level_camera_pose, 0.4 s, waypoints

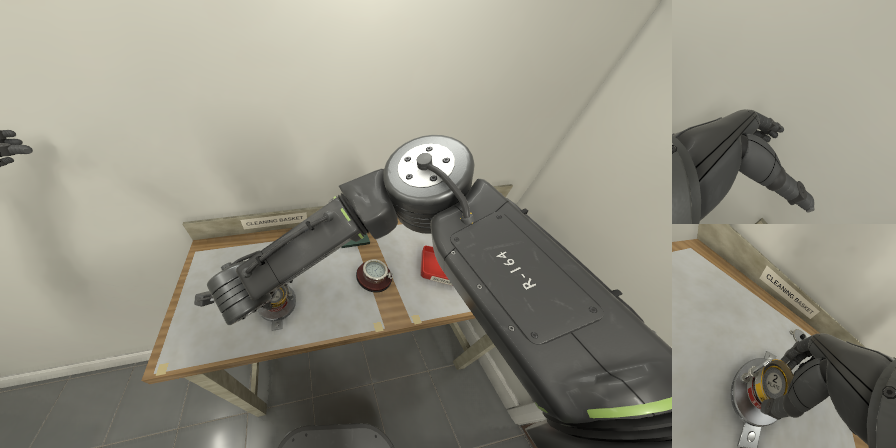R -143 471 264, 0 100 0, 7 0 100, 52, tips 14 7 105, 17 72 105, 4 72 105, -11 66 102, -23 68 92. L -513 155 348, 55 22 81, 83 -3 -56, 81, tips 13 10 103, 18 -89 104, 3 -90 105, -11 -90 102, -24 -88 86. Base. Camera 521, 0 69 72, 100 0 0
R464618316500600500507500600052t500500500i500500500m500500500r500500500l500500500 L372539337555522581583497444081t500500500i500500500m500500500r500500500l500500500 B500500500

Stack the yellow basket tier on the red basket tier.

R464619316500600500508500600041t499504499i500498500m500498499 B500501500
